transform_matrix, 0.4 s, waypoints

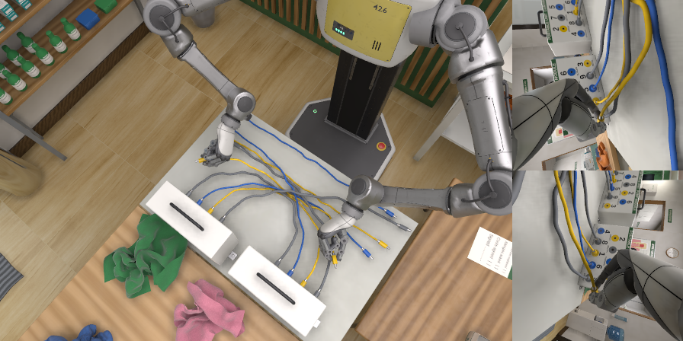R 601 -259 101, 60 -58 -55, 68 73 -1, 2, tips 17 38 133, 17 63 135, 7 48 68, -11 46 60. L 640 259 65, 64 55 -54, -65 76 1, 2, tips 16 -37 134, 17 -63 134, 7 -49 67, -11 -47 59. Base. Camera 852 227 1252, -25 -26 -93, -56 83 -8
right matrix: -0.407 0.685 0.605 0.601 0.368 0.729 -0.578 -0.259 -0.836 -0.013 -0.548 0.101; gripper: 0.002; thumb: 0.017 0.038 0.133; index: 0.017 0.063 0.135; middle: 0.007 0.048 0.068; ring: -0.011 0.046 0.060
left matrix: -0.416 -0.650 0.636 0.640 -0.348 0.760 0.549 0.259 -0.840 0.007 -0.542 0.065; gripper: 0.002; thumb: 0.016 -0.037 0.134; index: 0.017 -0.063 0.134; middle: 0.007 -0.049 0.067; ring: -0.011 -0.047 0.059
base: 0.000 0.000 0.000

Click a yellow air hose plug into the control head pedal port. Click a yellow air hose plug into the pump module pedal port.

right matrix: -0.498 0.474 0.726 0.628 0.261 0.880 -0.396 -0.252 -0.827 -0.008 -0.562 0.111; gripper: 0.000; thumb: 0.021 0.071 0.117; index: 0.024 0.032 0.118
left matrix: -0.514 -0.399 0.759 0.659 -0.218 0.917 0.334 0.189 -0.830 0.007 -0.558 0.069; gripper: 0.000; thumb: 0.020 -0.071 0.118; index: 0.024 -0.032 0.118; middle: 0.007 -0.049 0.068; ring: -0.011 -0.047 0.060
